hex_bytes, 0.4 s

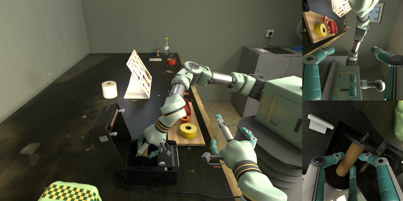R -43 554 559, -50 87 2, -87 -50 3, 39, tips 0 -32 147, 21 13 147, -21 13 147. L 237 376 472, 3 0 100, -50 -86 1, 100, tips 0 58 146, 50 -29 146, -50 -29 147. Base. Camera 1456, -1 48 88, 100 1 0

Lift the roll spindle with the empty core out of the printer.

800800800800800800D678008008007C57E38047EC80D8058008008008008008004BC800800800800800800800800800800800800
